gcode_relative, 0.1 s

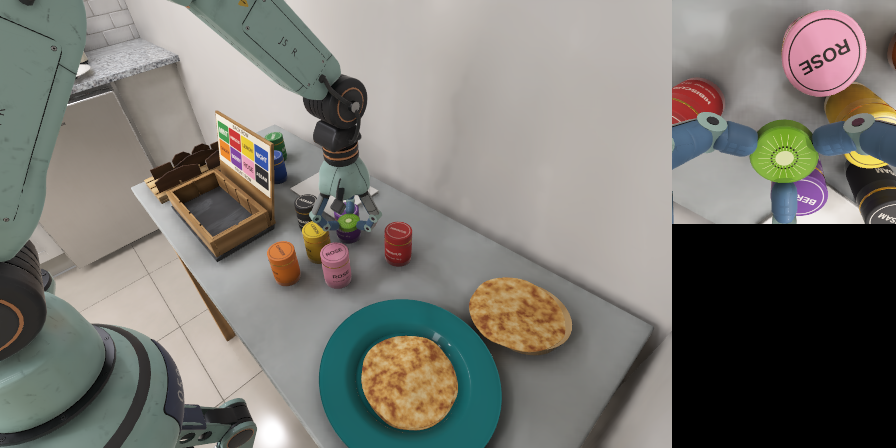R 459 64 99, 1 0 -100, -41 91 0, 40, tips 0 -27 133, 25 15 133, -24 14 132. Base. Camera 217 -407 565, 31 69 -66, 87 -49 -10

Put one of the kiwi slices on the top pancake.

G91 G1 X-7.0 Y-23.0 Z0.0 A0.0 B0.0 C0.0 S37.5
